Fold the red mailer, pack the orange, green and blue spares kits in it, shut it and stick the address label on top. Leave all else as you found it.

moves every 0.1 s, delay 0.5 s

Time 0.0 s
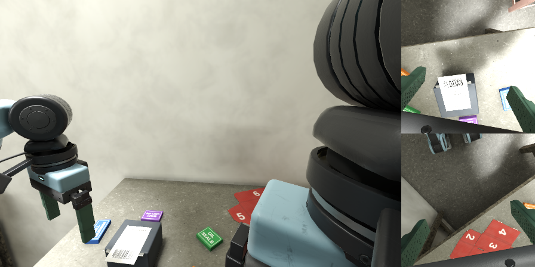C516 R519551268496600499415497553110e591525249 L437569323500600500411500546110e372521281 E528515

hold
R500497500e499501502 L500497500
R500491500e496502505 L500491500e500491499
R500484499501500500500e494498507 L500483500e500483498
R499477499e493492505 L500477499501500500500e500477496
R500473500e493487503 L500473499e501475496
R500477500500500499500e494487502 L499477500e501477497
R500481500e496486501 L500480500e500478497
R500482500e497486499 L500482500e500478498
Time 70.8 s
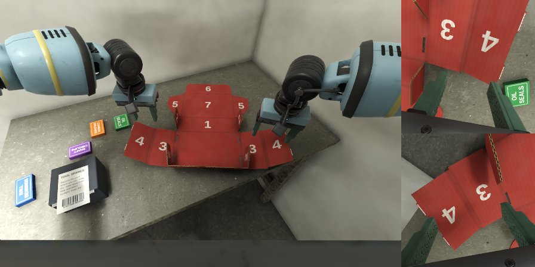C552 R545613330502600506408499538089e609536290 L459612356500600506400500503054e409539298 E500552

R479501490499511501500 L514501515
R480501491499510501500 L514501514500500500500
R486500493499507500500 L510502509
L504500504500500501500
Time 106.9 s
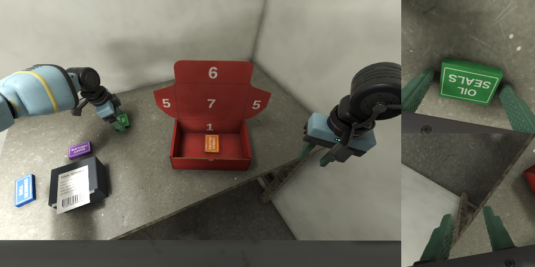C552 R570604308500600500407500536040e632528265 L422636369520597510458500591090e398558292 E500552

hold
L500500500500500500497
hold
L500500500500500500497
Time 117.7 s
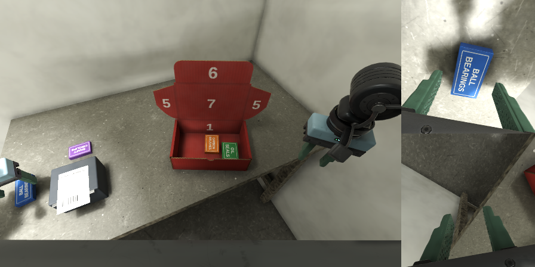C552 R570604308500600500407500536040e632528265 L369631299488597518416499446068e354548222 E500552

L500500500500500499497
hold
L500500500500500500497
hold
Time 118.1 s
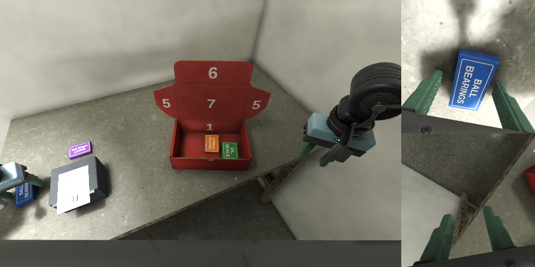C552 R570604308500600500407500536040e632528265 L369636300488597519416500446068e354548224 E500552

L500500500500500500497
hold
L500500500500500500497
hold
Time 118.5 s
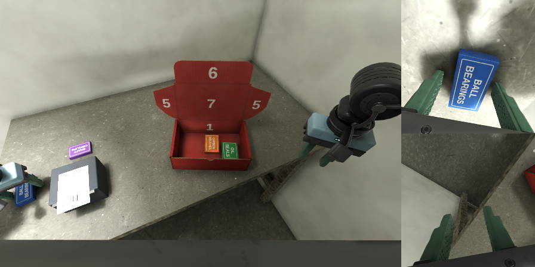C552 R570604308500600500407500536040e632528265 L369636300488598519416500446062e354548224 E500552

L500500500500500500497
hold
L500500500500500500497
hold
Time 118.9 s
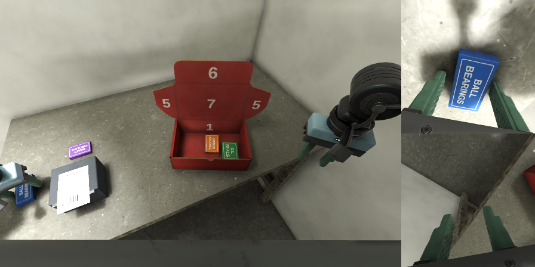C552 R570604308500600500407500536040e632528265 L369636300488598519416500446056e354548224 E500552

L500500500500500500497
hold
L500500500500500500497
hold
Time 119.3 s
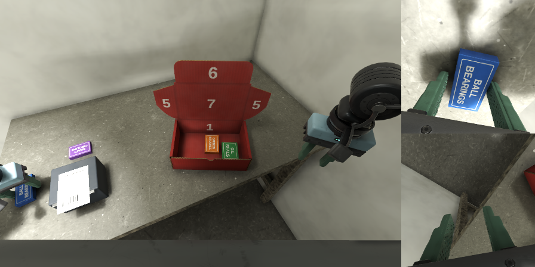C552 R570604308500600500407500536040e632528265 L369636300488598519416500446050e354548224 E500552

L500500500500500500497
hold
hold
hold
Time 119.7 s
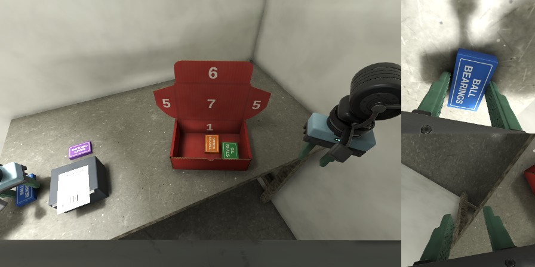C552 R570604308500600500407500536040e632528265 L369636300488598519416500446045e354548224 E500552

hold
hold
L499500500
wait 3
L500478500
L502456501
L509453503
L517463506500501500500
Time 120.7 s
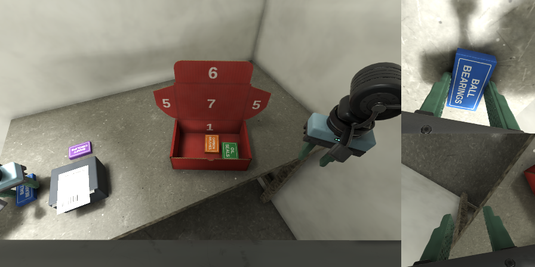C552 R570604308500600500407500536040e632528265 L368636300488597519416500446044e354548224 E500552

L529475512500503500500
L539484516500504500500
L545491517500504500500
L548494518500505500500
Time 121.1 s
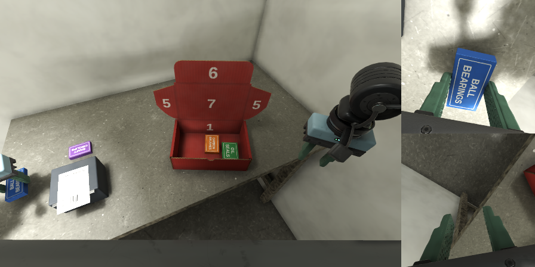C552 R570604308500600500407500536040e632528265 L370621300488597519415500447044e354548219 E500552

L550495518500505500500
L550494518500505500500
L550494518500505499500e516488546
L550495518500504499500e520486547
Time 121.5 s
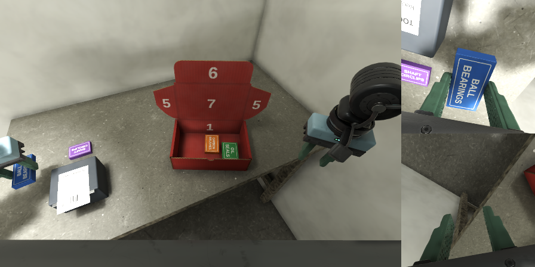C552 R570604308500600500407500536040e632528265 L386613306489597520413500451044e354545230 E500552

L549494518500504500500
L549494518500505500500
L550494519501505499500
L549495518501505499500e533493539
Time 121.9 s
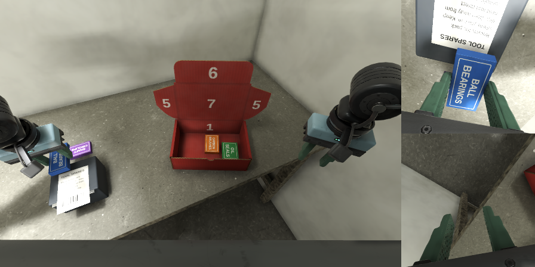C552 R570604308500600500407500536040e632528265 L408611314491598520409500458044e360540251 E500552

L549494518500505500500e536491537
L550494518500505500500e537493534
L550497517500505500500e539498532
L550499515500506500500e539498528
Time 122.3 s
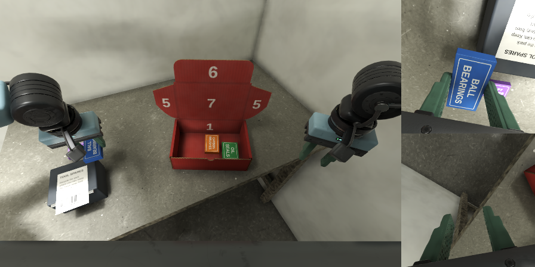C552 R570603308500600500407500536040e632528265 L429608322492598521407500464044e372535271 E500552

L550501512500508499500e541500525
L551503512501511499500
L551507509500512500500
L551507509500512500500
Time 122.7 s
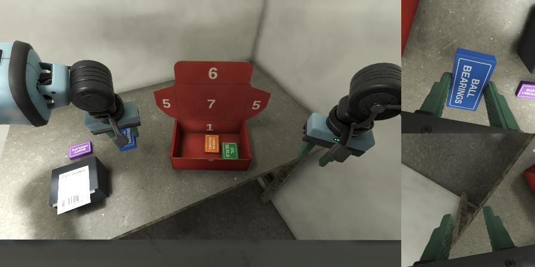C552 R570604308500600500407500536040e632528265 L451606331493598521404500471044e389533287 E500552

L551507509501512500500e543507514
L547507507501511500500e541506511
L529504504500507499500e523503505
Le506501501
